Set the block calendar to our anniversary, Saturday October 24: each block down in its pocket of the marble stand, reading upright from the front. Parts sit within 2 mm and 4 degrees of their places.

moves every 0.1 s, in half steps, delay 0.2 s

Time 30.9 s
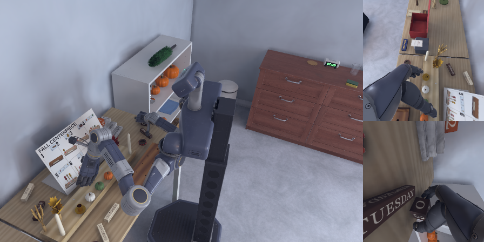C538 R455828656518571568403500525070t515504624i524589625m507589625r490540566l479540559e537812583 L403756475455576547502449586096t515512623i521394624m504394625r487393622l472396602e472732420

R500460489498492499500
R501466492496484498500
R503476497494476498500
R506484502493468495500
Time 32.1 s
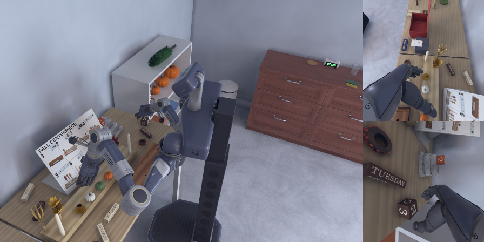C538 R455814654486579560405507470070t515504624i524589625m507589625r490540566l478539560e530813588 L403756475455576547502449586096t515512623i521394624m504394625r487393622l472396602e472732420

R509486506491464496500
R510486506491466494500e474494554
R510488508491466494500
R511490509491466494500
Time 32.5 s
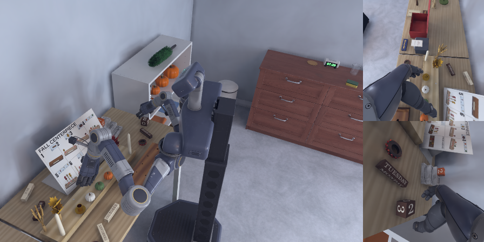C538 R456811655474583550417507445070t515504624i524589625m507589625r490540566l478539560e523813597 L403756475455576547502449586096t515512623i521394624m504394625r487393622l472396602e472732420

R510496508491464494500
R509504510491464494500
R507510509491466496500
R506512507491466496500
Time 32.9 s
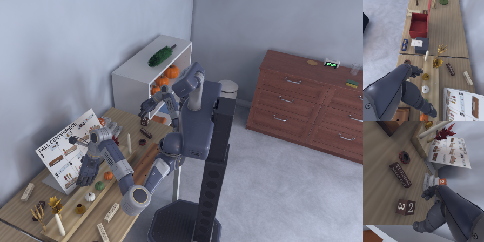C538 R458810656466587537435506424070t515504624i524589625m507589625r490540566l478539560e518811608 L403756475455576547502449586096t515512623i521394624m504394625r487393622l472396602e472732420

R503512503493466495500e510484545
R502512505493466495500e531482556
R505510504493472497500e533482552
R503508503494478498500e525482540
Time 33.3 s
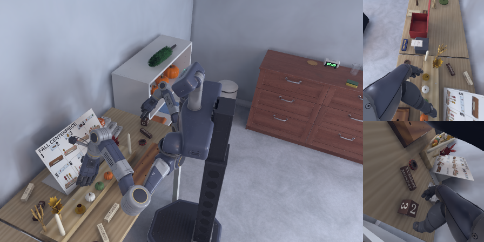C538 R458813657461590522457503410070t515504624i524589625m507589625r490540566l478539560e517808617 L403756475455576547502449586096t515512623i521394624m504394625r487393622l472396602e472732420

R502506501496482498500e514484529
R502504501496488498500
R502502501498494499500
hold
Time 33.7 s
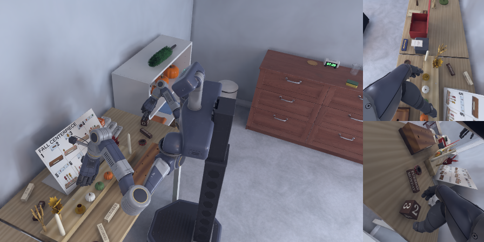C538 R458815657460591511473500404070t515504624i524589625m507589625r490540566l478539560e522804626 L403756475455576547502449586096t515512623i521394624m504394625r487393622l472396602e472732420

hold
R498514499e514498503
R496528500e522498505
R492536503e520500504
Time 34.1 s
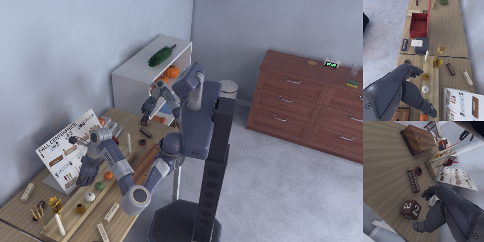C538 R458815657460591510474500403070t515504624i524589625m507589625r490540566l478539560e522803627 L403756475455576547502449586096t515512623i521394624m504394625r487393622l472396602e472732420

R492538503t500504500i500496500m500496500e516500504
R496532500i500498500m500498500r500500499
R500526500t500503500i500497500m500497500r500501500
R503518499r500501500
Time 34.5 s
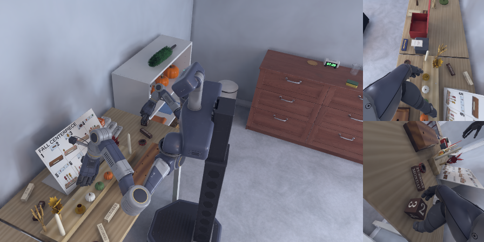C538 R456823658461591510474500403067t515506624i524588625m506587625r490540566l478539560e527803628 L403756475455576547502449586096t515512623i521394624m504394625r487393622l472396602e472732420

R503512499t500506500i500496500m500496500r500500499l501500499
Rt500503500m500497500r500499500l501500500
Rt500505500
Rt500510499i500494500m500494499r500500497l500500498
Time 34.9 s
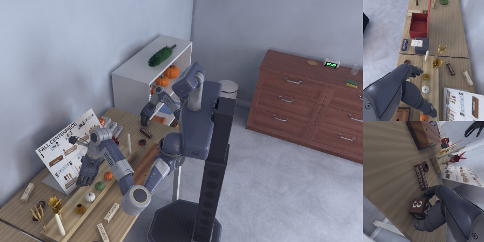C538 R456827657460591510474500403060t515510624i524585625m506584625r490541566l479539559e527804627 L403756475455576547502449586096t515512623i521394624m504394625r487393622l472396602e472732420

Rt500506500i500493500m500493500r500501500l500501500
Rt500511500i500488500m500488500r500500501
Rt500509501i500488500m500489501r500500502l500500501
R502500501t500502500i500499500m500501500
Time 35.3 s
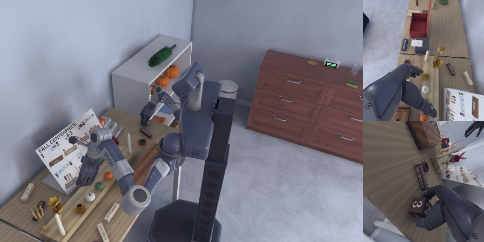C538 R456827657460591510474500403046t515518624i524578625m506578625r490540565l479539559e527804627 L403756475455576547502449586096t515512623i521394624m504394625r487393622l472396602e472732420

Rt501510498i499499499m500499499r500500498l500500498
Rt502518496i499497499m500497498r500500497
Ri499494499m499494498l501500497
Rt501517496i499489498m499490497r500500497l501501497
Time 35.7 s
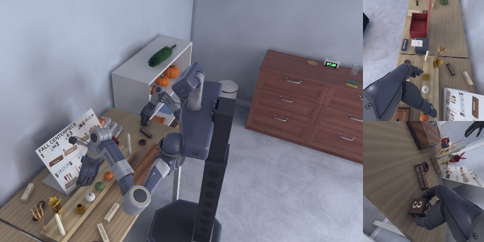C538 R456827657460591511474500403043t515519625i524576625m507577625r490540565l479539558e527804627 L403756475455576547502449586096t515512623i521394624m504394625r487393622l472396602e472732420

Rr500500497
Rl500500498
Rr500500497l500500498
hold
R503496499
R503480499m500491498r500501498l500501498
R500462500
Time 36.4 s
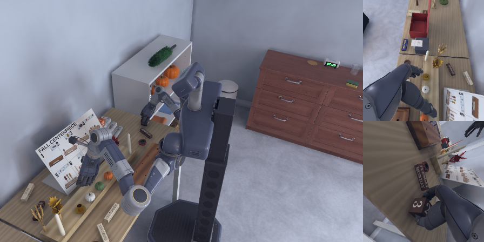C538 R456827657460591510474500403041t515520624i523576625m506576625r490540560l479540554e527804627 L403756475455576547502449586096t515512623i521394624m504394625r487393622l472396602e472732420

R494454498500510500500
R485452494500522500500i499491499r499501498l500501499
R473452491500530500500
R463450489500534500500
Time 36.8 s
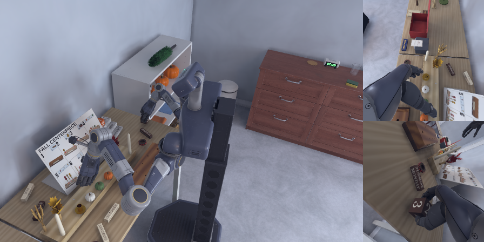C538 R456821657461591512471500404041t515519624i523575625m506576625r491541558l478541552e526803628 L403756475455576547502449586096t515512623i521394624m504394625r487393622l472396602e472732420

R456452486500536500500r500502499
R451456487499536502500
R450462486499536502500
R446466484500536500500
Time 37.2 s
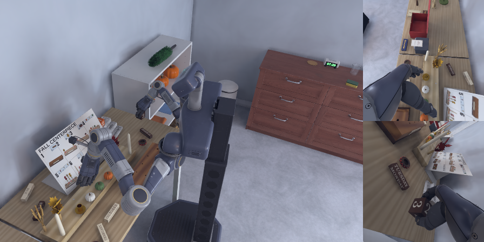C538 R448810655465591521449500414041t515520624i523575625m506576625r490542556l478542551e523803628 L403756475455576547502449586096t515512623i521394624m504394625r487393622l472396602e472732420

R444470484500536500500
R441472485501536503500
R441474485501536503500e470488509
R440476484500536500500
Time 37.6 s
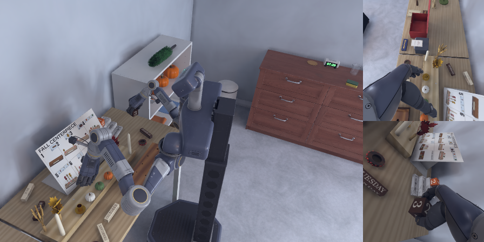C538 R436803653473592529427500431041t515520624i523575625m506576625r490543556l478542551e518802629 L403756475455576547502449586096t515512623i521394624m504394625r487393622l472396602e472732420

R440480484500536500500
R438484483500536500500
R438486483502536501500
R438488483501536503500
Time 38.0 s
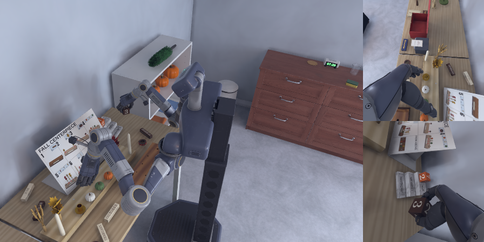C538 R423798650482592536411500454041t515520624i523575625m506576625r490543556l478542551e510799631 L403756475455576547502449586096t515512623i521394624m504394625r487393622l472396602e472732420

R438494483499536502500
R437498485500536500500
R437502485502536501500
R438508483502534501500
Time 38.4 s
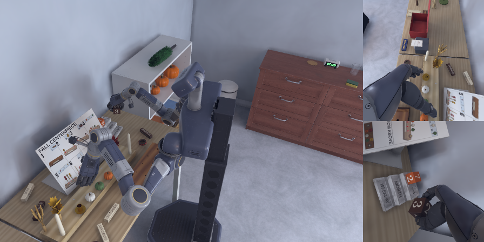C538 R409796646492592539402500480041t515520624i523575625m506576625r490543556l478542551e498794631 L403756475455576547502449586096t515512623i521394624m504394625r487393622l472396602e472732420

R441518485500534500500
R449526488500534500500
R463530491502530501500
R476532495501524503500
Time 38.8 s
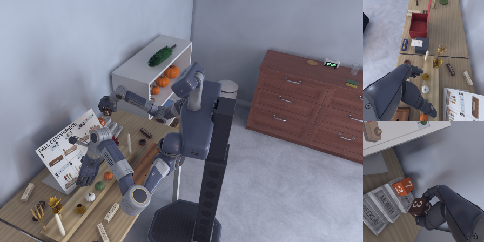C538 R395798643503591540400501507041t515520624i523575625m506576625r490543556l478542551e486789627 L403756475455576547502449586096t515512623i521394624m504394625r487393622l472396602e472732420

R489530500499514502500
R499526502500508500500
R502516501
hold
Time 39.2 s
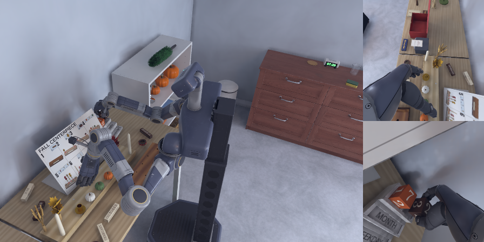C538 R388805641510591540403500525041t515520624i523575625m506576625r490543556l478542551e480787623 L403756475455576547502449586096t515512623i521394624m504394625r487393622l472396602e472732420

hold
hold
R504502502
R504506502499500497500t500518497
R504508502
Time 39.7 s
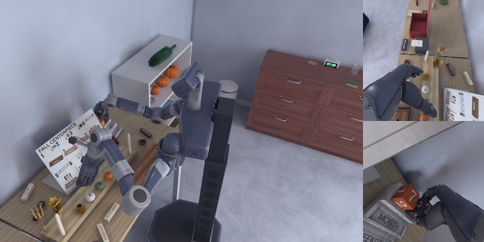C538 R388807641511591540403500526041t515520624i523575625m506576625r490543556l478542551e481787622 L403756475455576547502449586096t515512623i521394624m504394625r487393622l472396602e472732420

R502506501
R502506501
R502506501
R502506501
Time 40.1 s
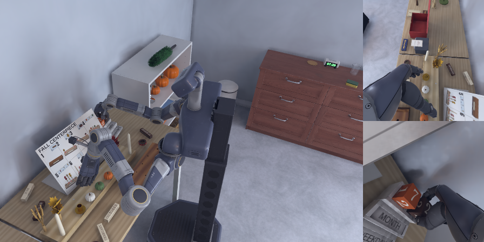C538 R389809641512591539403502526041t514520625i523575625m506576625r490543556l478542551e481787622 L403756475455576547502449586096t515512623i521394624m504394625r487393622l472396602e472732420

R502506501
R503504499
R504504500
hold
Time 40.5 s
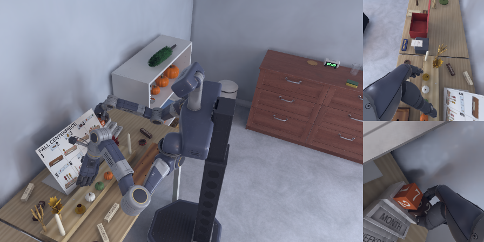C538 R388810641512591539403502526041t514520625i523575625m506576625r490543556l478542551e481788622 L403756475455576547502449586096t515512623i521394624m504394625r487393622l472396602e472732420

hold
R503500503
R503498503498500499500
R503496503491498501500
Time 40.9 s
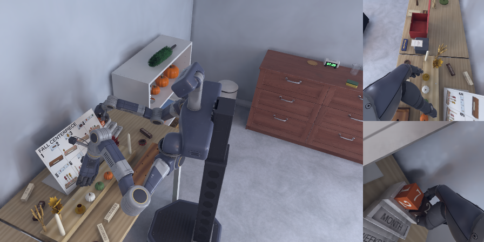C538 R388810641512591539403501526041t514520625i523576626m506576625r490543556l478542551e481788622 L403756475455576547502449586096t515512623i521394624m504394625r487393622l472396602e472732420

R502494505486498503500
R502496505490498503500
R504502502
R502504501
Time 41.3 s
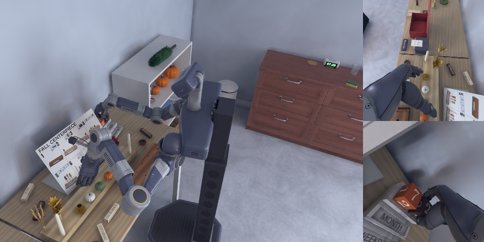C538 R388810642511594533403503525041t515520625i523576626m506576625r490543556l478542551e481788623 L403756475455576547502449586096t515512623i521394624m504394625r487393622l472396602e472732420

R502504501
hold
R504504502
hold
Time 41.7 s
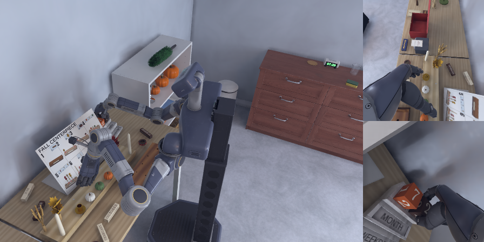C538 R388811641511594533403502525041t515520625i523576626m506576625r490543556l478542551e482788623 L403756475455576547502449586096t515512623i521394624m504394625r487393622l472396602e472732420

hold
R503502503498500499500
Lt500503499i500496498m500498499
Lt500511495i500486493m500492496r500495498l500498499
Lt500518489i500481488m500485491r500487492l499493495
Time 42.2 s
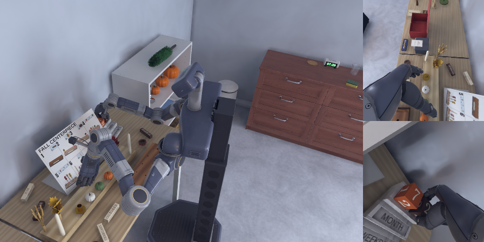C538 R388811641511594533403502525041t515520625i523576626m506576625r490543556l478542551e482788623 L403756475455576547502449586096t515512623i521394624m504394625r487393622l472396602e472732420

Lt504521485i500480486m500484489r500484489l498485488
Lt500514488i500486487m500484487r500484488l498483485
Lt501508493m500489491
Lt496503497i500496496r500492494
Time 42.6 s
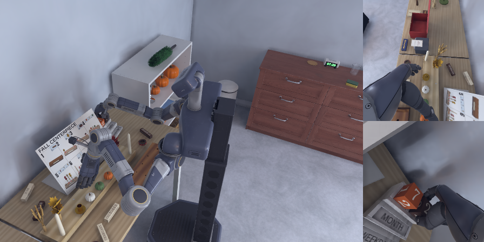C538 R388811641511594533403502524041t515520625i523576626m506575625r490543556l478542551e482788623 L403756475455576547502449586096t516529614i521378615m504381618r487382615l471390598e472732420

Lt499501499r500495496l499496495
R502500501500500500500 Lt499500499m500499499
hold
Ll500499499
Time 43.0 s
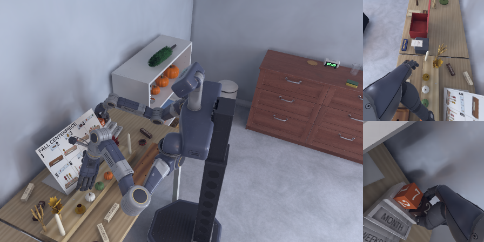C538 R388811641511594533403502524041t515520625i523576626m506575625r490543556l478542551e482788623 L403756475455576547502449586096t515536607i521370607m504370609r487370606l470377586e472732420

hold
R502498501
hold
hold
hold
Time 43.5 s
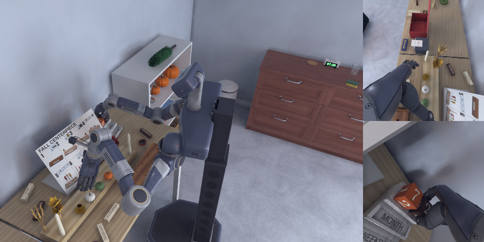C538 R388811641511594533403502525041t515520625i523575626m506575625r490543556l478542551e482788623 L403756475455576547502449586096t515536606i521370607m504369608r487369605l469375583e472732420

Rt501517496i500491498m500492498
R502500501t500508498i500496499m500496499
Rt500499500i500501500m500501500
Rt500499500i500502500m500502500
Rt500498500i500503500m500503500
Rt500497500i500504500m500504500
Rt500490500i500508500m500508500r500498502l500499502
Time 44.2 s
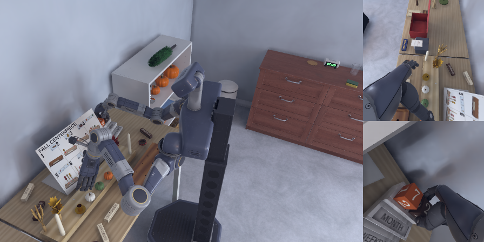C538 R388811641511594533403502525045t515517625i523577625m506577625r490543556l478542551e481788623 L403756475455576547502449586096t515536606i521370607m504369608r487369605l469375583e472732420

Rt500487500i500511500m500511500r500499504
Rr500498507l501498506
Rt500495500l500499503
Rr500500504 Lt500499501i500501501m500501501r500502501l501501501
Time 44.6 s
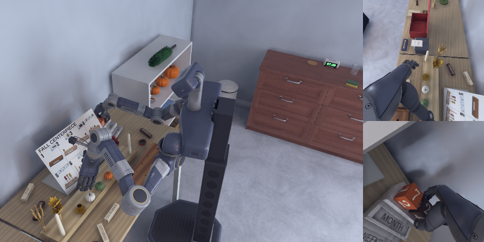C538 R388811641511594533403503524065t515507625i524587625m506587625r490542558l478541553e481788623 L403756475455576547502449586096t515536606i521370607m504369608r487369605l469375583e472732420

R503488499r500500502l501499503 L491498501497500501500t500493507i500509508m500509508r500510508l503508509e494488504
R503472499r500500502 L474498500493500506500t500488510i500512510m500512510r500513510l503510511e493470508
R504454500500500504500r500500502l501499503 L454500501488500508500i500511509m500511509e481466514
R509436499499502513500r500500502 L437504500484498508500t500493505m500506504e465474522
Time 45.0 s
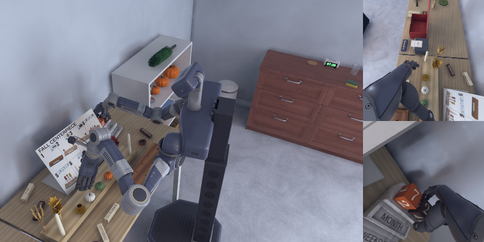C538 R388809641511594533403503525071t515504625i524589625m506589625r490541564l479539557e481788623 L401756475454576545502450587096t515533610i521374611m504374612r487374609l471379588e472731420

R519422508498504521500r500499501l500500501 L423510499480498511500t500499501i500503501m500501500e450490532
R530416521499504530500 L412516499476498512500t500489505i500510504m500505501e441502539
R541414532499504534500 L408524499474500511500t500502498i500501500m500501500e435504547
R546418536499504534500 L407528501472500510500t500501499i500498499
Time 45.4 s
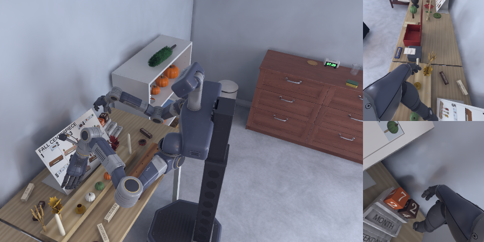C538 R391795642500595532404491526071t515504625i524589625m506590625r490540566l479539559e482787624 L385758474449578535505462592096t515524617i521384618m504382618r487382615l472385594e465726425

R549422539499504534500 L408534499472500510500t500497501i500501500m500501501
R552424543499504534500 L408538499471500508500t500482506i500509503m500506502e443496561
R552424543499504534500 L409542500471498503500t500499500i500499500m500499500
R551426540499504534500 L414544499471500501500t500507497i500495498
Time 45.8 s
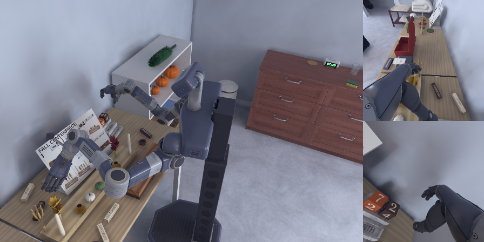C538 R399777650476592532411466529071t515504625i524589625m506590625r490540566l479539560e490792627 L364765473444581519507482598096t515520618i521386619m504384619r487382615l472385594e452726435

R544434535501504530500 L416552500472500499500t500512496
R537444530500504526500 L420560500470500499500
R528458522499502519500 L429570499476502496500
R519468516498502514500 L438578498484502498500
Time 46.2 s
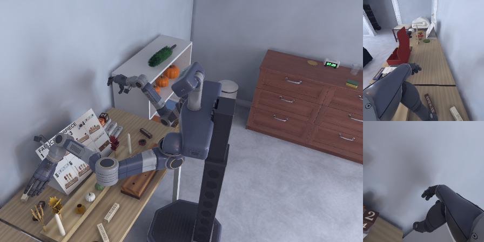C538 R409761658455583533422445532071t515504625i524589625m506590625r490540566l479539560e497795628 L344776472444583501507504600096t515523617i521384618m504383619r487382615l472385594e440729451

R512480507 L453586498492500499500
R507492503501500503500 L470596499
L494598500
L517598500
